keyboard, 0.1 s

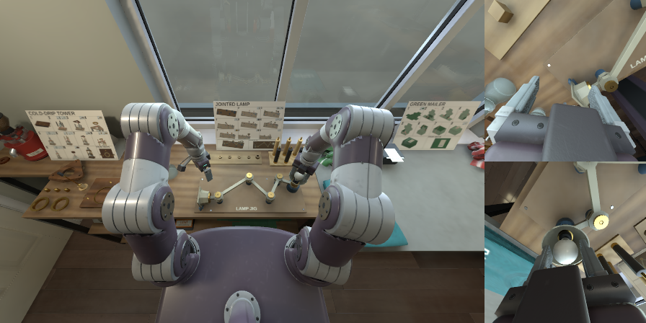R 275 673 400, 0 100 0, -81 0 59, 53. L -189 673 422, 0 100 0, 64 0 -77, 94. Base. Head 0 54. Camera 823, 0 81 58, 100 0 0

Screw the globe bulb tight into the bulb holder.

-
